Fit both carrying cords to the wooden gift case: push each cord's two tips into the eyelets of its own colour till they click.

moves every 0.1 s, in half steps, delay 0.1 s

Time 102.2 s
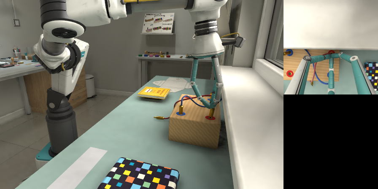C518 R553554386516599495426508433000t500498700i504504699m497504701e453491379

R499516498t500513495i485490494m517487492
Rt500509497i489492496m513490494
hold
Rt500511496i488491495m514489493
Rt500512496i486490495m516488492
Rt500513495i485490494m517487491
Ri484489494m518487491
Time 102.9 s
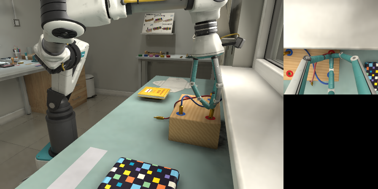C518 R553555386516599495426508433000t500498700i505504699m496505701e453491379

Rt500506497i491493496m510491494
Rt500492499i503500499m497499497
Rt500483500i512505500m487505498
Rt500482501i514507502m487506500
Rt500486501i516508504m491505501
Rt500492500i517507505m497502500
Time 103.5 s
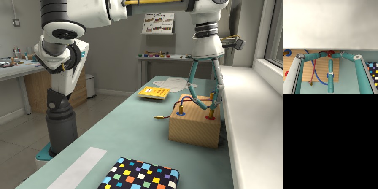C518 R553557386515599495426507433027t500479700i516509699m483510700e453492379

Rt500496500i504502501
R497492504t500499500i499499500
R496486505t500501500i497498499
R495482507t500502500e504506500
R490476507t500502500
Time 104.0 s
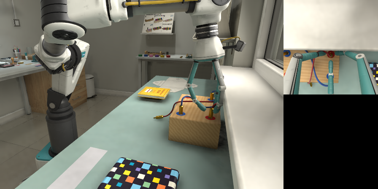C518 R553556386515599495426508433031t500476699i519511700m483510699e453492379

R489476508t500502500
R491482505t500502500
R496490505
hold
hold
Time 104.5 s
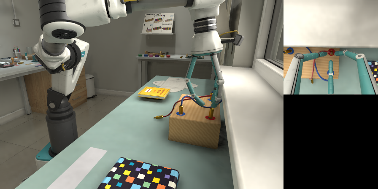C518 R552553387515599495426508433028t500480699i518510699m483510699e452491378

hold
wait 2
R498500501
R497500499
hold
R498498501
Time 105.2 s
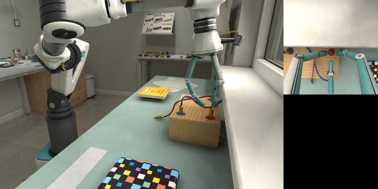C518 R552553387515599495426508433028t500480699i518510699m483510699e452491378

hold
hold
R501498502t500501500i499500500m501499500
R503498501t500507498i490495497m510494497
R506496499t500501500i499499500m501499500
R506496499t500505499i494496498m507496498
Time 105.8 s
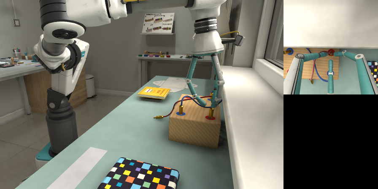C518 R552553386515599495426508433017t500484698i512507698m488507698e453491379

Rt500498502i504502502m496502502
Rt500498501
hold
Rm498501500
Rt500499500
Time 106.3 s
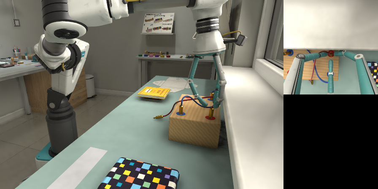C518 R553553386515599495426508433023t500482699i516509700m485509700e453491379

hold
Rt500509500i490494499m506497500
Rt500509500
Rt500510500i490494499m505497500
Rt500507499i494497499
hold
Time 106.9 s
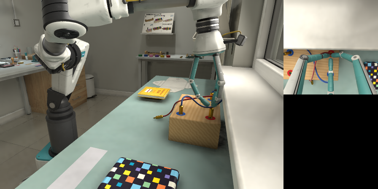C518 R553553386515599495426508433006t500492700i507505699m490506700e453491379

hold
hold
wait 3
R499502503
R498508501
R496514502
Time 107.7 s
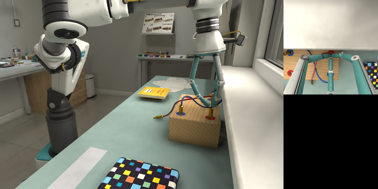C518 R553553386515599495426508433005t500493700i506505699m490505700e453491379

R496518500
R495520498
R494520497
R494520497
R495520498m500502501
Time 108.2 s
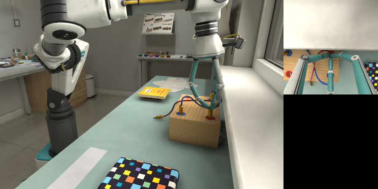C518 R553555386516599495426508433004t500491700i506503698m491504699e453492378

R496522497i496499500m499503502
R495522496t500508498i494498500m498504503
R495522491t500512496i491497500m498505503
R495524491t500516494m498506503
Rt500517493i490498499m498507503
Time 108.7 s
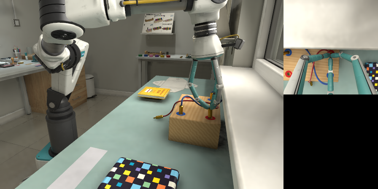C518 R553555386516599495426509433003t500492700i506503698m491504699e452492378

R498524496t500517493m498508503
R498516501
R497510504t500505498i496496500m501494498
R497508504t500508498i494494501
Rt500510496i494493501m501494498
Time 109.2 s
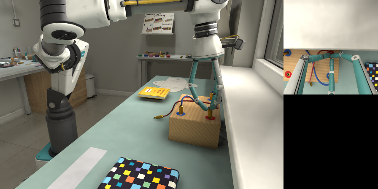C518 R553556386516599495426508433006t500492700i505503697m489508701e453492378

Rt500515494i495494501m503495497
Rt500517493i493495501m504495497
Rm505496497
hold
R498510501500500500500
R498510501498500496500
R499512498498500492500
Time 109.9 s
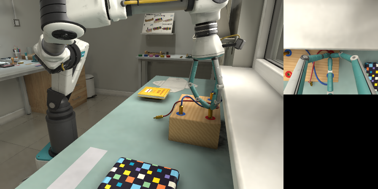C518 R553555386516599495426508433003t500492700i505502698m491503698e452492378

R499512498498500492500t500506498i497499499m499504503
R500514496496500493500t500510496i495499498m500506503
R500516496498500496500t500507497i493499497m501507503
R500516496t500505498i496498499m500508503
R499520494t500503499i497497500
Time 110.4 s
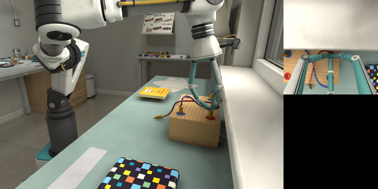C518 R554556386521598493427511433003t500493699i505505698m491505699e450493377

R499522494m499507503
R498524492m498507503
Rm496508503
R498524492m495508503
R497518495m494509503
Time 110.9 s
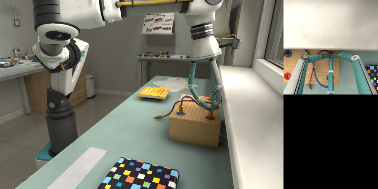C518 R553556386521597494427512433003t500493699i506504698m492505699e450493376

R498510496m494509504
R499506498
Rt500505499m500498500
Rt500506499m503494498
Rt500504499m504493498
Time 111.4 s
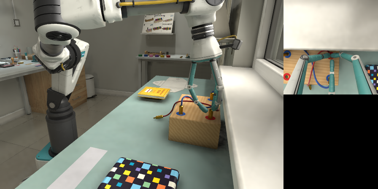C518 R554556385521598493427511433008t500493700i506503698m487511702e450493376

Rm503496498
Rm503496498
R497504499t500502499i500500501m504497498
R497500499t500505498i496498499m507496497
R497496499
R497494499m505497499
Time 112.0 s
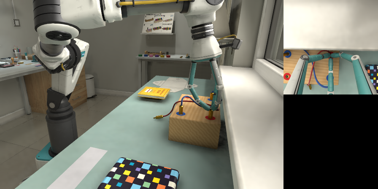C518 R554556385521598493427511433004t500493700i506503698m491505699e450492376

hold
R498494501
R498496501
Ri497498499
hold
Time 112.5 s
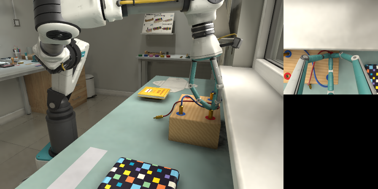C518 R554555385521598493427511433002t500493699i506504699m493504699e450492377

hold
Rt500502499i499499499m502499499
Rt500493500i507503500m494504500
Rt500482500i516509501m485509500
Rt500479501i518510502m483510501
Rt500485500
Ri506503500
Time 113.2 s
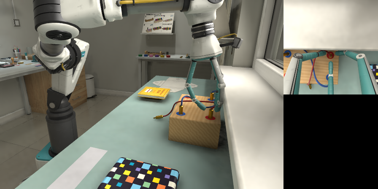C518 R553555385520598493426511433041t500472700i521514700m476514700e450492377

Ri505501500
Ri505501500
R496486502
R491462505i506500500e504500503
R486432507
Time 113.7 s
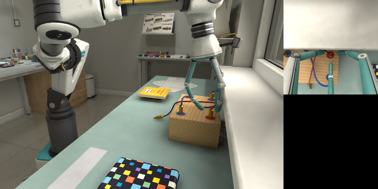C518 R553554385521598493426511433046t500470699i525515699m475515700e449491377

R481404510t500501500
R473388518i500499500
R463382533i498500500
R449404554498494501500i497500500
R432438576496484500500e469482493
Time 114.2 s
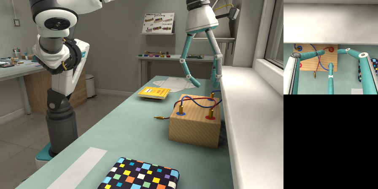C518 R548533390521598493427511433046t500471699i526515699m475515700e446484379

R417476595493472499500e459500478
R410506604492466497500e456512471
R410530604490462498500e459522469
R414552599491462500500e467526472
R421570591491462500500
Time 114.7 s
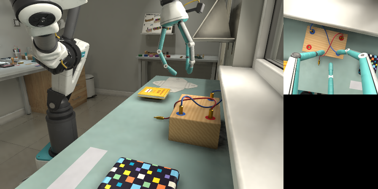C518 R533533408524597492442508419045t500471699i525515699m475515700e439484375

R431588579491462500500
R442604566491462500500
R454618551490462498500
R466620538493466499500e498548479
R475614526495474498500e501548479
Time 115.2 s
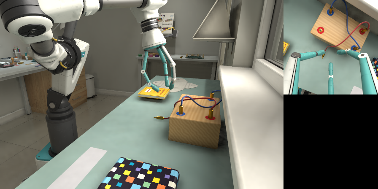C518 R521556422527596491468501405045t500471699i525515699m475515700e434491370

R486596516497482499500e502542483
R491574509e506534490
R496548505
R496526502
hold
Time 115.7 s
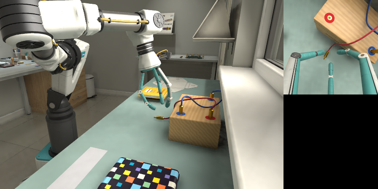C518 R519570424528596492475499403045t500471699i525515699m475515700e435497368

hold
hold
Rt500505500i495497500m506497500
Ri496498501m504497501
Ri496498501m504497501
Ri496497501m505497501
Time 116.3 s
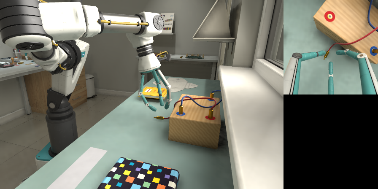C518 R519571424528596492475500403037t500475699i522513700m479512700e435497368

Ri495497500m506497499
Ri494497499m507496499
Ri494497499m507496499
Ri494497499
Ri495497500
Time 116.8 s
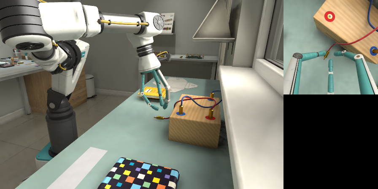C518 R519571424528596492475500403023t500476699i513508700m489507700e435497368

hold
hold
hold
R504512503503500514500
R508526503505498527500
R512538501506498537500
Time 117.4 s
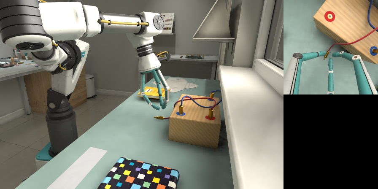C518 R519572424527596493475500403018t500476699i509506700m490506700e435497368

R512542501506496537500
R507538501505498527500
R503538501
R498534501
R496528502
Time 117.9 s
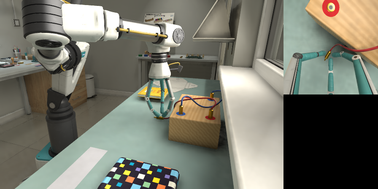C518 R520580424505600497477498403018t500476699i509506700m490506700e445496372

hold
R499508503
R498502501500500500500
hold
Rt500499501
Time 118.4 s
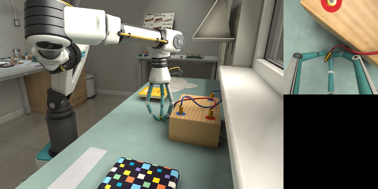C518 R519584424505600497477499403018t500476699i509506700m491506699e446497372

hold
Rt500504501i495497500m503498501
Rt500505500
Rt500506500i495497500m504497500
Rt500506500i496498500m505497500
Rt500501500
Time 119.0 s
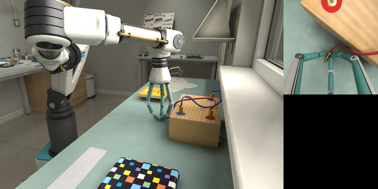C518 R519584424505600498477499403010t500480700i505503700m493504700e446497372

Rt500503499i495497498m503498499
R498502501t500508497i490494495m508495496
hold
R498498501t500508498i490494496m509495497
R498496501m509495497
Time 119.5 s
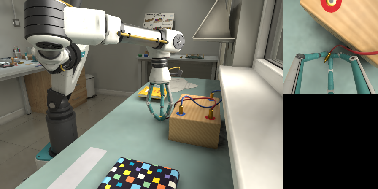C518 R519584424505600498477499403006t500482699i504502700m495503699e446497372

R498492501
R499484503
R499474503m509495496
R499464503
R499458503e497498499
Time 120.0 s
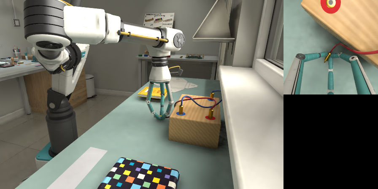C518 R520581424505600497477499403006t500482699i504502700m495503700e445496373

R496456502
R496456502
R496460502
R499468503
R499480503
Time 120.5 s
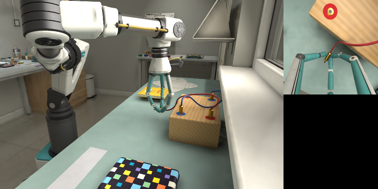C518 R519573424505600497477499403006t500482699i504502700m495503699e444494373

hold
hold
hold
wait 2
R499482503497500495500
R500466504496500488500t500511497i485491493m514492494
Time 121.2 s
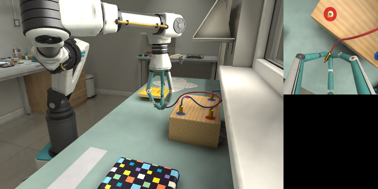C518 R519572424505600497477499403006t500482699i504502700m495503699e444494373

R499452507491498475500t500515495i481489490m519490491
R500448509487498466500t500515495i480488490
R503450510484496461500t500515495m519489491
R508450511483498459500
R514454513482498457500e477492494
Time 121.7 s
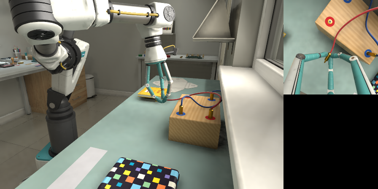C518 R521563425524597490478495403005t500483699i503502700m495503699e438490372

R519458515482498457500
R523462517482498457500
R527468517482498457500
R530470518481498456500
R533474519481498456500
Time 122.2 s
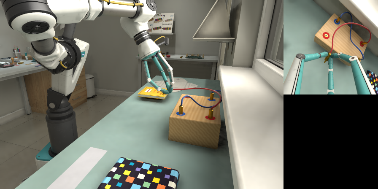C518 R528555427551583478476489403005t500483699i503502700m495503699e436486373

R534478518482498457500
R537482519482498457500
R537486519482498457500e530488518
R540488520481498456500t500515495e542492523
R540492520481498456500
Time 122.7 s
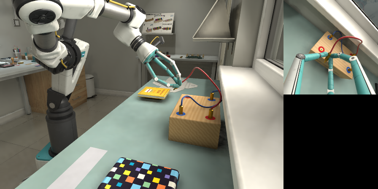C518 R537549429573561469474484405005t500483699i503502700m495502699e441482378

R542498521482498457500
R542508521484498465500
R542518521489498474500
R533530516493498483500
R522534511
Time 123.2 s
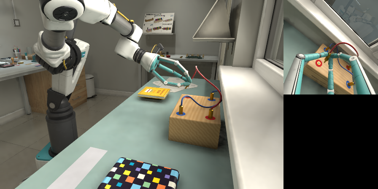C518 R547549432586537465470480407005t500483699i503502700m495503699e454481386

R508526507
R501514502
hold
hold
hold
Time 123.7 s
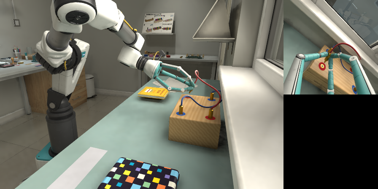C518 R549554433587534465470481407005t500483699i503502700m495503699e457482387

R496504502
R496512500
R493516499
R493516499
R492514502
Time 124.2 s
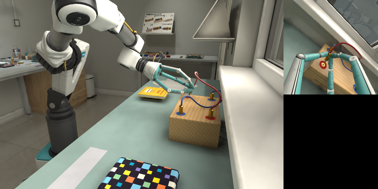C518 R549556432587534465470480407005t500483699i503502700m495503699e458483387

R492512502
R492506502504502500500
R494500501509502500500
R491498500513502502500
R491498500514502502500
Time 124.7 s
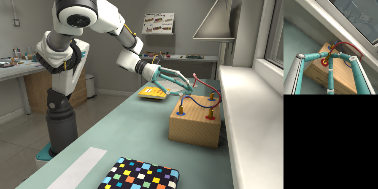C518 R548558432587535465469483406005t500483699i503502700m495503699e458484387

R489498501514502502500
R489500501514504502500
R487500500514504502500
R487502500514504502500
R487504500514502502500
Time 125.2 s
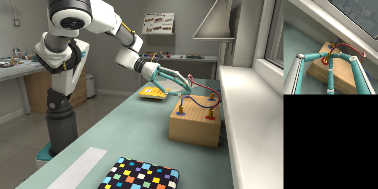C518 R546558432586539467467493406005t500483699i503502700m495503699e455486383

R489506501514502502500
R491506500
R494506501505502502500
hold
hold
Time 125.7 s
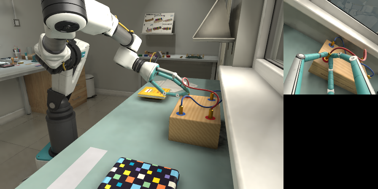C518 R545559432586542469466500406004t500483699i503502700m496503699e453488381

hold
hold
R500502504t500508498i490494496m509495496
R501502506499500503500t500499500i500500501m500500501
R503498505504500512500i501500500m499500500
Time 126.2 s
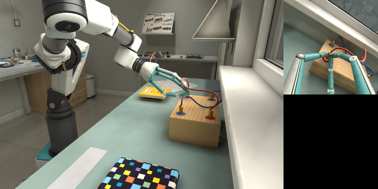C518 R545559432585542469466500406005t500483699i504503700m496503699e453488381

R505492504508500523500t500498500i500500499m498500500e479500486
R506482503511500535500t500498500i500500499m498501499e470498482
R506478503514500540500t500497500i501501499m498501500
R508476503515500542500t500493500i510505499m489506500
R508476503516500544500t500495500i515508499m489506500
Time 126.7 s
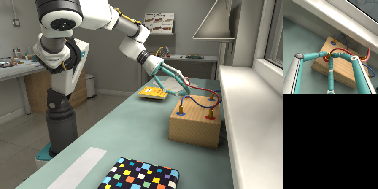C518 R545559432576559472466499406013t500479699i507505700m493505699e450486380

R510476502516500544500t500498501i511506500
R510478502517498545500t500502500i504502500
R510480502516498544500t500504500i499499500
R512480501516498544500t500504500
R512482501514500544500
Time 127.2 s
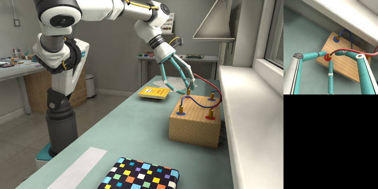C518 R546556433553582480466500406030t500478699i518511699m482510699e449484380

R512482501514500544500
R512482501516500544500e547512525
R512482501516500544500e550516526
R512484501516500544500
R512486501516500544500
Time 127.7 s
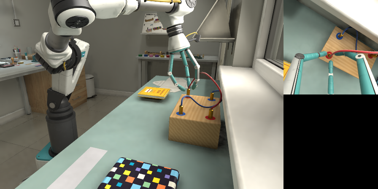C518 R547554433522597492466500406029t500480700i518510699m482510699e459485386

R510486502514500540500
R507488501510500533500
R504490503507500521500
R501494502
hold
